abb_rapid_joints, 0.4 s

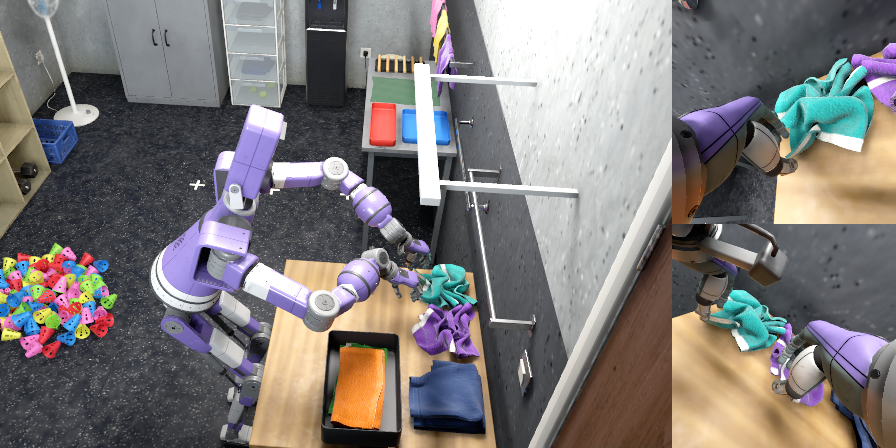R joints 100 26 -84 88 37 -66 65, 630 -39 888, 9 1 -100, 99 9 9, 27, tips 15 26 124, 21 68 126, 4 68 125, -13 69 121. L joints 115 20 -117 65 57 -53 85, 689 139 845, 2 1 -100, -95 -32 -2, 36, tips 15 -21 124, 21 -72 125, 4 -72 126, -12 -73 121. Torso joints 418. Base. Camera 391 -1412 2391, 0 75 -66, 100 2 2
T_ROB_R: MoveAbsJ [99.8,26.0,-84.4,87.6,37.1,-66.0,65.3], vmax, fine, tool0;
T_ROB_R: g_MoveTo 27.3;
T_ROB_R: Set_thumb [14.5,26.0,124.1];
T_ROB_R: Set_index [21.0,68.3,125.7];
T_ROB_R: Set_middle [4.0,68.4,125.4];
T_ROB_R: Set_ring [-12.7,69.0,121.3];
T_ROB_L: MoveAbsJ [115.2,20.3,-116.7,65.2,57.2,-52.7,84.9], vmax, fine, tool0;
T_ROB_L: g_MoveTo 35.7;
T_ROB_L: Set_thumb [15.2,-21.4,124.3];
T_ROB_L: Set_index [21.2,-72.0,125.4];
T_ROB_L: Set_middle [4.1,-72.3,125.8];
T_ROB_L: Set_ring [-12.2,-73.2,121.3];
Set_torso [417.6];
Set_base [0.0,0.0,0.0];

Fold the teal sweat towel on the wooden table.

T_ROB_R: MoveAbsJ [99.7,26.0,-84.4,87.6,37.0,-65.9,65.4], vmax, fine, tool0;
T_ROB_R: g_MoveTo 27.5;
T_ROB_R: Set_thumb [14.6,25.8,124.1];
T_ROB_R: Set_index [21.0,68.2,125.7];
T_ROB_R: Set_middle [4.1,68.6,124.7];
T_ROB_R: Set_ring [-12.7,68.9,121.3];
T_ROB_L: MoveAbsJ [111.4,16.5,-118.1,57.8,58.6,-49.7,84.7], vmax, fine, tool0;
T_ROB_L: g_MoveTo 36.0;
T_ROB_L: Set_thumb [15.3,-21.2,124.3];
T_ROB_L: Set_index [21.5,-72.6,125.6];
T_ROB_L: Set_ring [-12.2,-73.4,121.3];
Set_base [-0.1,-0.1,0.0];
